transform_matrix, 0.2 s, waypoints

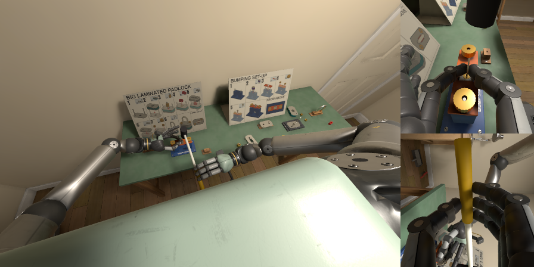R 262 -57 1034, -8 99 -13, -11 12 99, 12, tips 0 -16 145, 23 14 146, 0 14 146, -23 13 146. L 482 -5 958, 1 -95 -31, -100 0 -4, 0, tips 0 9 144, 23 -77 145, 0 -6 147, -23 -78 145. Base. Head -16 58. Camera 118 -19 1601, 50 -15 -85, -28 -96 0
right matrix: -0.990 -0.113 -0.084 0.262 -0.098 0.122 0.988 -0.057 -0.101 0.986 -0.131 1.034; gripper: 0.012; thumb: 0.000 -0.016 0.145; index: 0.023 0.014 0.146; middle: 0.000 0.014 0.146; ring: -0.023 0.013 0.146
left matrix: -0.036 -0.999 0.011 0.482 -0.308 0.001 -0.951 -0.005 0.951 -0.037 -0.308 0.958; gripper: 0.000; thumb: 0.000 0.009 0.144; index: 0.023 -0.077 0.145; middle: 0.000 -0.006 0.147; ring: -0.023 -0.078 0.145
base: 0.000 0.000 0.000
head: -0.286 1.021

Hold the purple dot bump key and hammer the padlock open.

right matrix: -0.990 -0.117 -0.083 0.264 -0.097 0.120 0.988 -0.058 -0.105 0.986 -0.130 1.034; gripper: 0.000; thumb: 0.000 0.005 0.134; index: 0.023 0.003 0.141; middle: 0.000 0.001 0.141; ring: -0.023 0.002 0.141
left matrix: -0.034 -0.999 0.013 0.483 -0.306 -0.002 -0.952 -0.005 0.952 -0.036 -0.305 0.961; thumb: 0.000 0.001 0.141; middle: 0.000 0.006 0.141
head: -0.284 1.019
